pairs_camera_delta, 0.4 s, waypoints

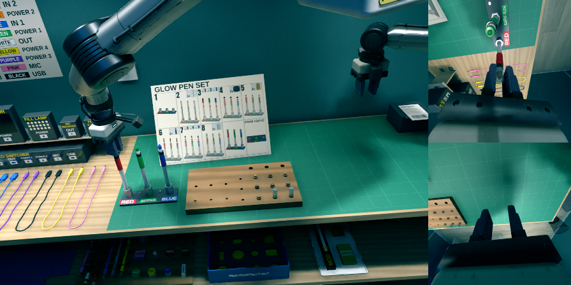R 495 -171 1098, 10 82 56, 99 -13 2, 32. L -306 19 1030, 10 82 56, -32 56 -77, 15. Base. Camera 770, -9 -82 -56

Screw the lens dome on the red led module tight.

R: position x=+0 y=+0 z=+0 | L: position x=+0 y=+0 z=+0 rotation rx=+3.4 ry=+29.5 rz=+20.2 grip=-4 | base forward=+0 left=+0 turn_left=+0.0
